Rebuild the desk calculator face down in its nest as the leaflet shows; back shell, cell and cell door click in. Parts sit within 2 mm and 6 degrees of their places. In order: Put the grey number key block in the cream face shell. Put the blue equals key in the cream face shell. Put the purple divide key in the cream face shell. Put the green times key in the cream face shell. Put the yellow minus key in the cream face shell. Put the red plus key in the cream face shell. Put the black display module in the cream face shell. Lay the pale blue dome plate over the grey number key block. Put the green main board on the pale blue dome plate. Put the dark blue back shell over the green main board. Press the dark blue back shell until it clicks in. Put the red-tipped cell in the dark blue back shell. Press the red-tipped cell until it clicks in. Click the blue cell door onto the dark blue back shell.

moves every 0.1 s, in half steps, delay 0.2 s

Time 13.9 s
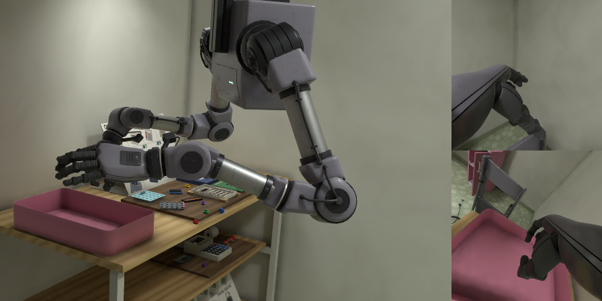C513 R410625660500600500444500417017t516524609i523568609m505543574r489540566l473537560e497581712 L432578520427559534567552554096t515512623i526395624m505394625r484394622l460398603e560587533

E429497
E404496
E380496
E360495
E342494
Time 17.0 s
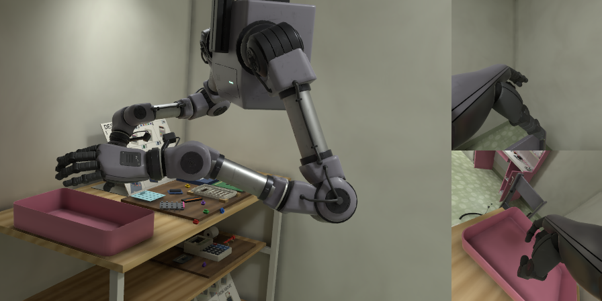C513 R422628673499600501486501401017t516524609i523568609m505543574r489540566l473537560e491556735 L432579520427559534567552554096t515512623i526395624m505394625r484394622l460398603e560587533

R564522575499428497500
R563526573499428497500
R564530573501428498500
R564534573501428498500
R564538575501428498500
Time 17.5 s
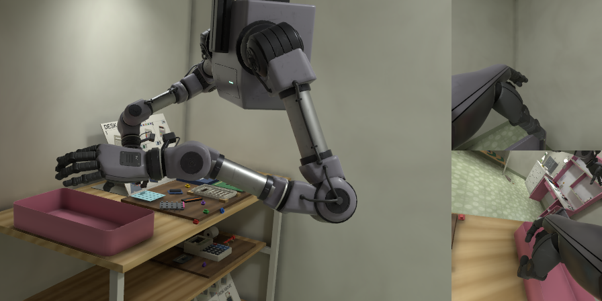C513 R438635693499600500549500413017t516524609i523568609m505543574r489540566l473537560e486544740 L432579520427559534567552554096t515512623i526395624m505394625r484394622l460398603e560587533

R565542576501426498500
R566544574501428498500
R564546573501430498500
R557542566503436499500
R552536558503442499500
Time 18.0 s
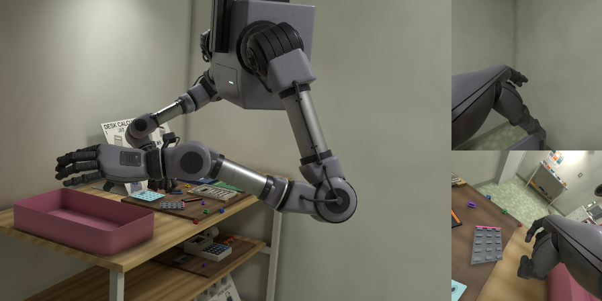C513 R455646712500600499592500460017t516524609i523568609m505543574r489540566l473537560e495553737 L432579520427559534567552554096t515512623i526395624m505394625r484394622l460398603e560587533

R537526542503458499500
R523516527503474499500
R510508512502488501500
R503506504
hold
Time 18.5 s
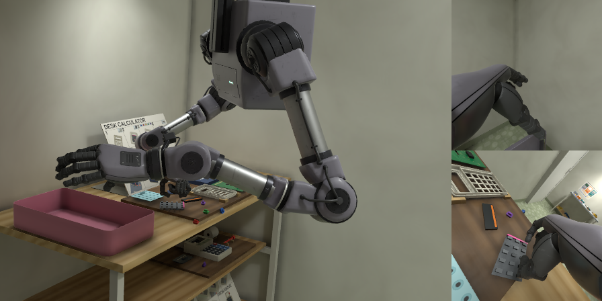C513 R463652722500600499600500492017t516524609i523568609m505543574r489540566l473537560e502558733 L432579520427559534567552554096t515512623i526395624m505394625r484394622l460398603e560587533

hold
hold
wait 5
R501506503
R499514506
R500524509
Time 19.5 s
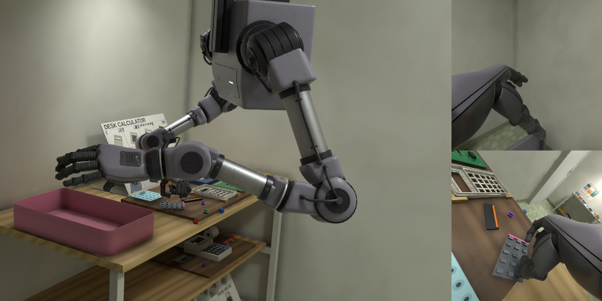C513 R463652722500600500600500492017t516524609i523568609m505543574r489540566l473537560e503559733 L432579520427559534567552554096t515512623i526395624m505394625r484394622l460398603e560587533

R498528508
R499526506
R499520502
R500512500
R502508501
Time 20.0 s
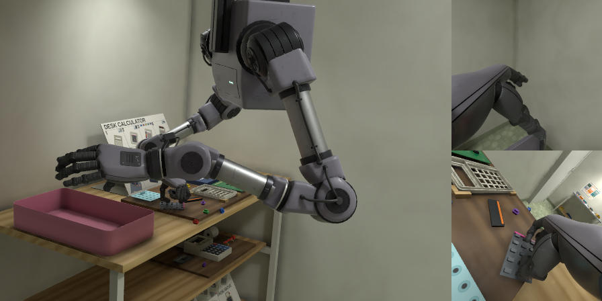C513 R463658724500600500600500492016t516525608i523568609m505543574r489540566l473537560e504566728 L432578520427559534567552554096t515512623i526395624m505394625r484394622l460398603e560587533

Ri500500501
hold
Rt500498501
Rt500498502
Rt500501501i500499501
Rt500504501i499496501
hold
Ri500496500
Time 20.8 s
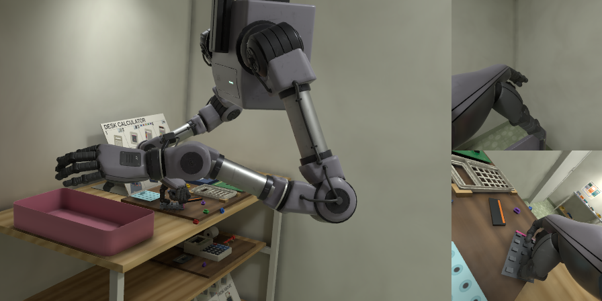C513 R463659724500600500600500492015t515526607i523567609m505543574r489540566l473537560e504566727 L432579520427559534567552554096t515512623i526395624m505394625r484394622l460398603e560587533

Ri500499500
Rt501502501
Rt501502501
Rt500503501
Rt500503501
hold
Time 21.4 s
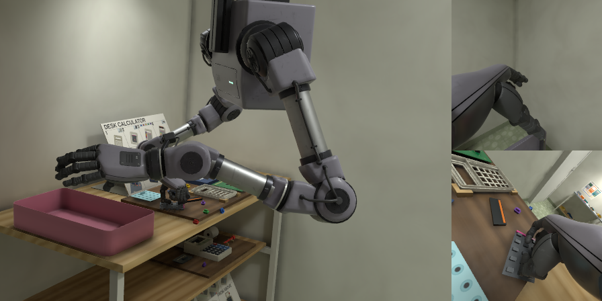C513 R463659724500600500600500492009t515530608i522565609m505543574r489540566l473537560e504566727 L432579520427559534567552554096t515512623i526395624m505394625r484394622l460398603e560587533

Rt500498500
Rt501501499i500496499m500500499r500500499l500500499
Rt501505498i500493497m500500497r500500497l500500497
R501506498500500500500t501508497i499491496
R501504498m500500497r500500497l500500497
R501496498t501509497m500500497r500500497l500500498
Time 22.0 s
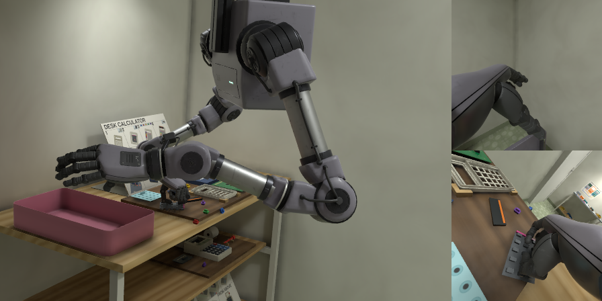C513 R463659724500600500600500492009t515530607i522564609m505544572r489540564l473537557e504566727 L432579520427559534567552554096t515512623i526395624m505394625r484394622l460398603e560587533

R499484497m500500497r500500497l500500498
R497466496500506500500i499491496m500500497r500500497l500500498
R494456495500516500500
R485464486500534500500m500500497r500501497l500501498
R476478475498554499500
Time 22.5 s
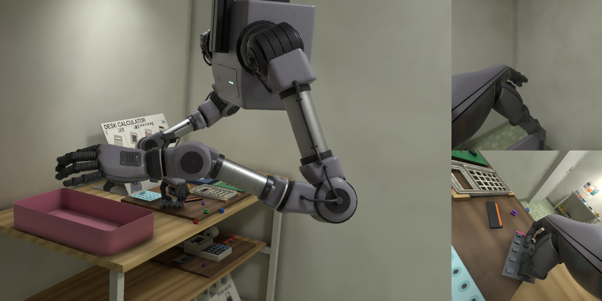C513 R462652723500600501599500484008t515530608i522564609m505544567r489540559l473537554e502559733 L432579520427559534567552554096t515512623i526395624m505394625r484394622l460398603e560587533

R471488468498566499500t501510496m500500497r500501498l500501498
R470494470500568500500
R472498471500568500500m500501498r500501499l500501499
R470500470497570501500
R471500473497568501500
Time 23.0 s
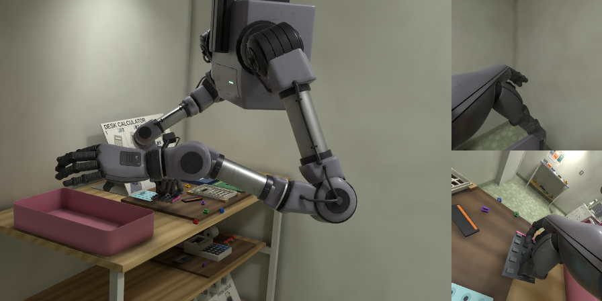C513 R456650716500600501577500437008t515530608i522564609m505544564r488541557l473539552e494550738 L432579520427559534567552554096t515512623i526395624m505394625r484394622l460398603e560587533

R474500476500568500500
R474498476500570500500
R476498477499570502500
R476500480499568502500
R476500480499570502500
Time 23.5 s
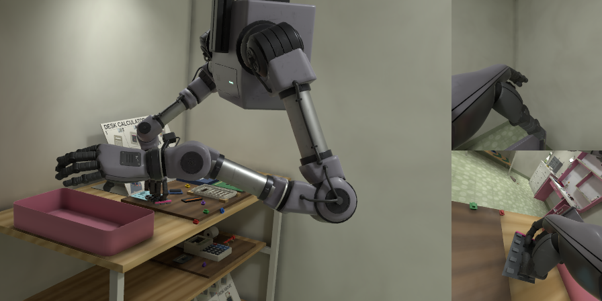C513 R448650709500600501520501402009t515531608i522564609m505545563r488542556l472539551e491541742 L432579520427559534567552554096t515512623i526395624m505394625r484394622l460398603e560587533

R478500481499570502500
R479500483499570502500
R482500487499562502500
R484500488500558500500
R485500490500552500500
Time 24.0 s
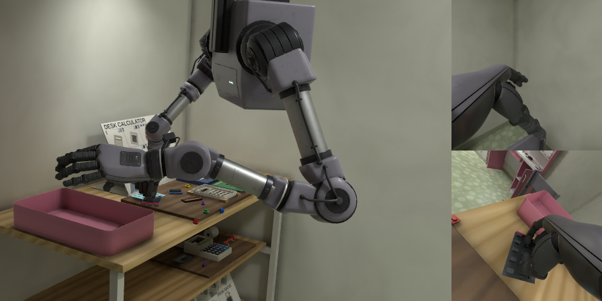C513 R443650705500600501467501406009t515531608i522564609m505545563r488542556l472539551e489533744 L432579520427559534567552554096t515512623i526395624m505394625r484394622l460398603e560587533

R487500489499546502500
R489500490499542502500
R489500490499540502500
R488500492501544503500
R486500491501550503500
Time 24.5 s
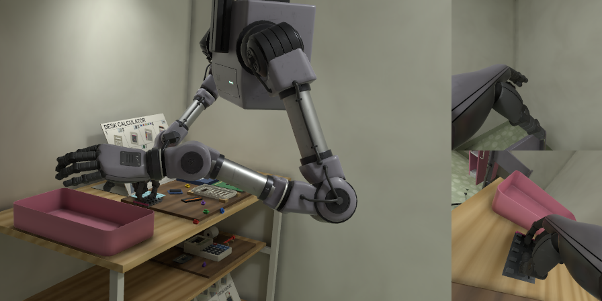C513 R440649702501600500432501427009t515531608i522564609m505545563r488542556l472539551e504540742 L432579520427559534567552554096t515512623i526395624m505394625r484394622l460398603e560587533

R486500491501556503500
R486500493502564501500
R486500493502568501500
R485502495501570503500
R485502495501568503500
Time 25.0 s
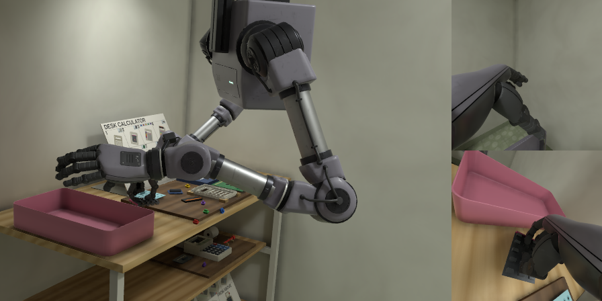C513 R436649701501600500404501471009t515531608i522564609m505545563r488542556l472539551e522555731 L432579520427559534567552554096t515512623i526395624m505394625r484394622l460398603e560587533

R486500497502568501500
R487498500502568501500
R488500503502568501500
R489500504502568501500
R490500502500568500500
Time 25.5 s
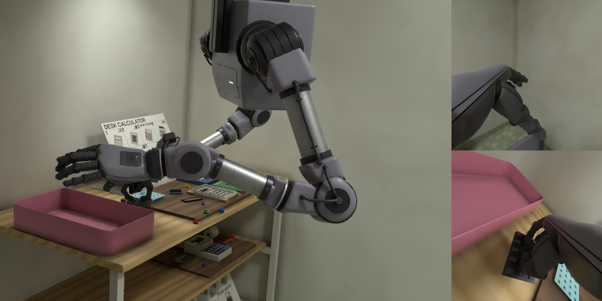C513 R432649700500600500405500532009t515531608i522564609m505545563r488542556l472539551e529570714 L432579520427559534567552554096t515512623i526395624m505394625r484394622l460398603e560587533

R490500502501564498500
R492500503503556499500
R494500504503544499500
R496500503501530498500
R497500501501518498500
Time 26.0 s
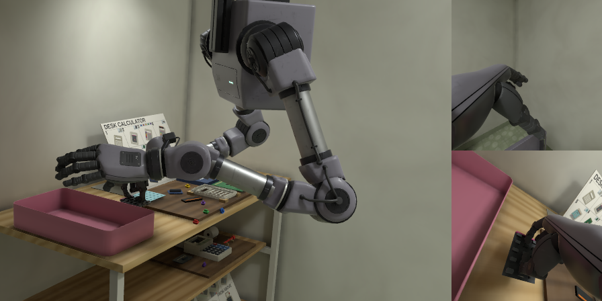C513 R430649701500600500437500578009t515531608i522564609m505545563r488542556l472539551e525582699 L432579520427559534567552554096t515512623i526395624m505394625r484394622l460398603e560587533

hold
hold
hold
hold
B499499501
B494498502
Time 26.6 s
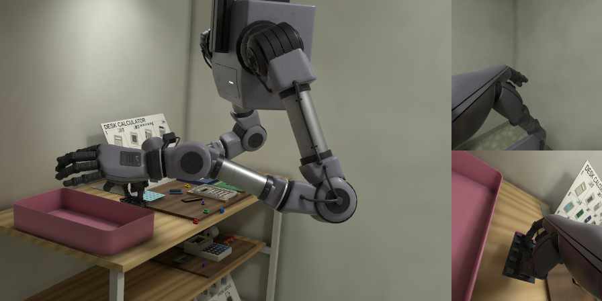C513 R430649701500600500441500581009t515531608i522564609m505545563r488542556l472539551e524584697 L432579520427559534567552554096t515512623i526395624m505394625r484394622l460398603e560587533

B487495504
B478491506
B471488508
B464485511
B458482513
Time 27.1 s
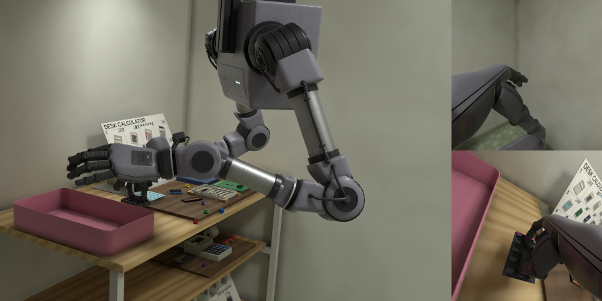C513 R436649706500600500439500579009t515531608i522564609m505545563r488542556l472539551e529584702 L443578525426559533565552555096t515512623i526395624m505394625r484394622l460398603e569587539

B452479515
B448478515
B444476517
B439474518
R502500504 B436472519
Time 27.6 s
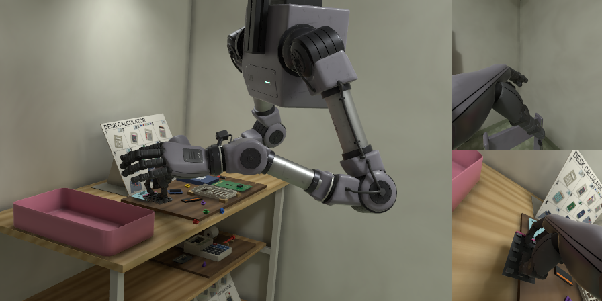C513 R451649718500600500435500576009t515531608i522564609m505545563r488542556l472539551e546584720 L467578538424559529563552558096t515512623i526395624m505394625r484394622l460398603e594587560

B434472520
B433471520
B433471520
B433471520
B433471520
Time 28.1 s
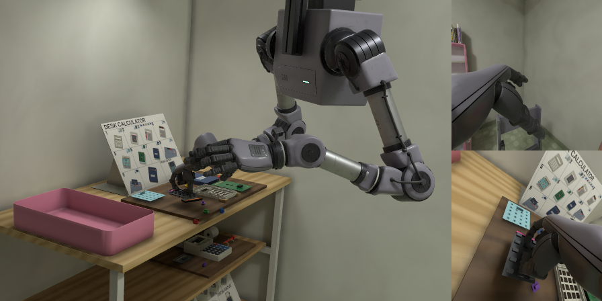C513 R473649737501600500430500571009t515531608i522564609m505545563r488542556l472539551e566584746 L501579559423559523558552563096t515512623i526395624m505394625r484394622l460398603e626587589

B436472519
B440474518
B443476518
Rt502509496i499490495r500501499l500501499 B449478516
B453480514
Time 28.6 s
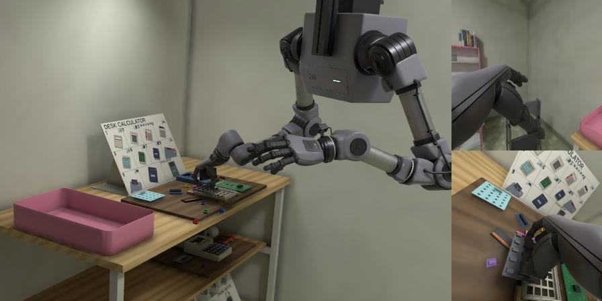C513 R492649757501600501425500566009t515531608i522564609m505545563r488542556l472539551e584584772 L532579581421559518554552567096t515512623i526395624m505394625r484394622l460398603e655587620

B459483512
B466486510
B473489508
B479491506
B487495504
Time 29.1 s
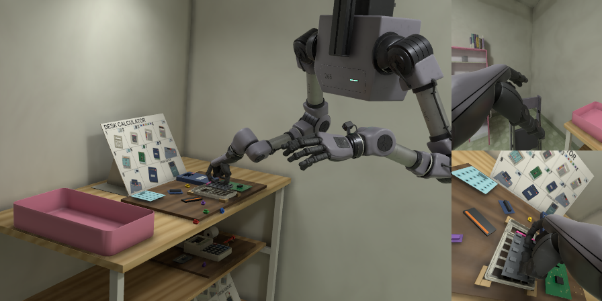C513 R503649770500600500422500563009t515530608i522564609m505545563r488543555l472540550e594584789 L552579596420559514551552569096t515512623i526395624m505394625r484394622l460398603e671587640

hold
hold
hold
hold
hold
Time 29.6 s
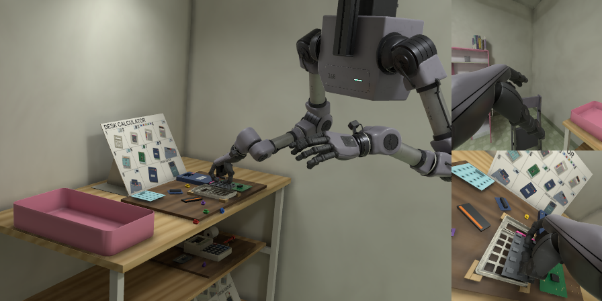C513 R504649771500600500422500563009t515530608i522564609m505545563r488543555l472540550e596584792 L554578597420559514550552569096t515512623i526395624m505394625r484394622l460398603e674587643

hold
hold
R496508499
R493516499
R493520499499502502500
R496520499
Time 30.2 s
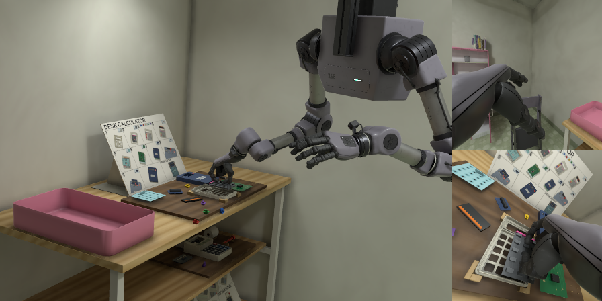C513 R504650771501600500422500563009t515530608i522564609m505545563r488543555l472540550e595585791 L554579598420559514550552569096t515512623i526395624m505394625r484394622l460398603e674587643

R500516500
R500508500
hold
hold
hold
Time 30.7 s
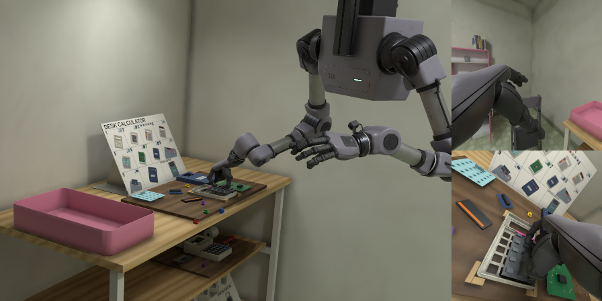C513 R503654771500600500423500563009t515530608i522564609m505545563r488543555l472540550e595586789 L554579598420559514550552569096t515512623i526395624m505394625r484394622l460398603e674587643

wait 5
R500506500500498500500
R501510498499498502500
R501510498
R500510500
R500508500
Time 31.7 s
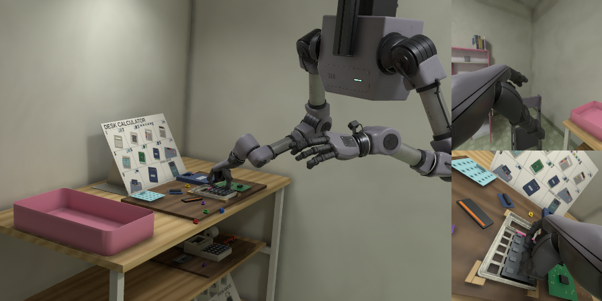C513 R503655771499600499422500563009t515530608i522564609m505545563r488543555l472540550e595586789 L554579598420559514550552569096t515512623i526395624m505394625r484394622l460398603e674587643

R500508500
R500508500
R500506500
R500504500
R500504500
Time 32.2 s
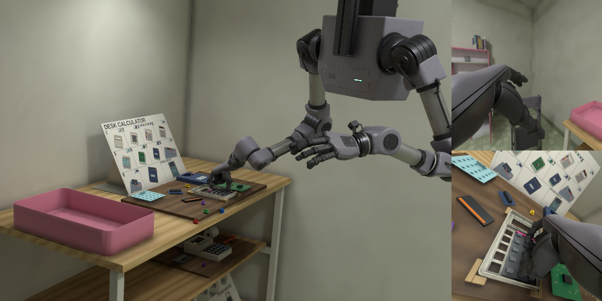C513 R503657771499600499422500563009t515530608i522564609m505545563r488543555l472540550e595586788 L554579598420559514550552569096t515512623i526395624m505394625r484394622l460398603e674587643

hold
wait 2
Rt501505498i499495498
Rt500500499i500499500
R500496500t500499500i500501500
R500488500
